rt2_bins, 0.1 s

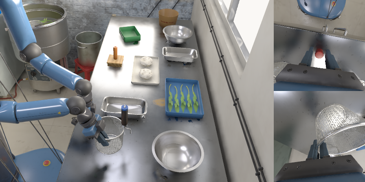R 547 -136 894, 49 -4 -87, 16 99 5, 10. L 423 46 813, 0 0 -100, -1 100 0, 42. Base. Camera 697 -864 1796, -3 77 -64, 100 7 4

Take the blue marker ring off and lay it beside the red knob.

0 128 128 128 128 128 128 255 129 128 139 128 128 128 142 128 128 128
